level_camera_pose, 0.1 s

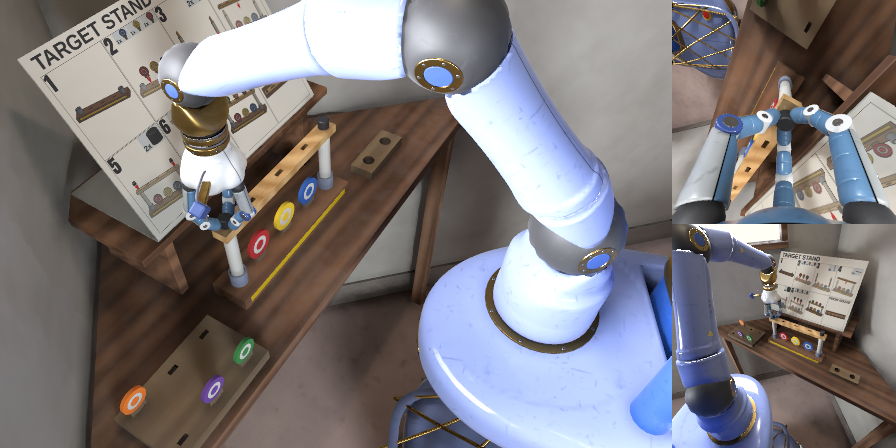R -173 637 568, 1 100 0, -85 1 53, 13, tips 0 -13 145, 14 9 145, -12 7 146. Base. Camera 1620, -1 75 66, 100 1 0
R457659392501600500415501553013t500500500i500500500m500500500 B500500500

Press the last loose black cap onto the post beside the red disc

R457660392501600500415501553015t500498500i501501500m499501500
